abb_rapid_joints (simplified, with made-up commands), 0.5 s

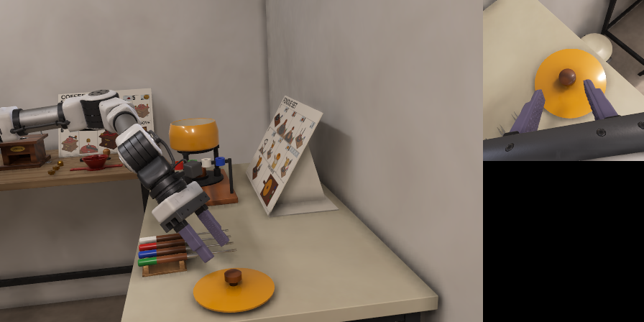R joints -10 96 98 87 116 58 -58, 838 -383 85, 55 -31 -78, -49 -87 0, 58. Torso joints 610. Base. Camera 810 -1151 445, 11 96 -25, 99 -13 -6
MoveAbsJ [-9.6,95.7,97.8,86.9,116.4,58.4,-58.4], v10, fine, tool0;
g_MoveTo 58.4;
Set_torso [610.3];
Set_base [0.0,0.0,0.0];

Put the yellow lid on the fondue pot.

MoveAbsJ [-6.7,93.4,99.1,82.0,117.5,56.4,-57.2], v60, fine, tool0;
